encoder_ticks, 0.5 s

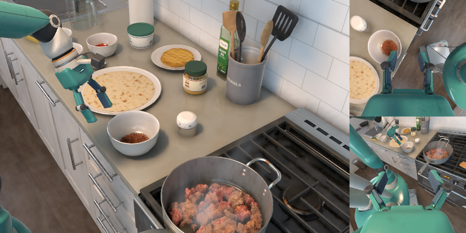R joints -8 -17 115 48 76 101, 293 -64 389, 5 92 -39, 98 -12 -16, 96. L joints 67 -21 120 24 60 81, 250 451 193, 47 -11 -87, -32 -95 -5, 53. Torso joints 560. Camera 558 -259 773, -13 77 -62, 99 17 1
1951,1857,3357,2589,2907,3196,96,2805,1809,3415,2324,2733,2969,53,560

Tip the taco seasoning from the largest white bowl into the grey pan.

1953,1856,3358,2589,2908,3195,96,2683,1876,3525,2123,2433,3205,53,560
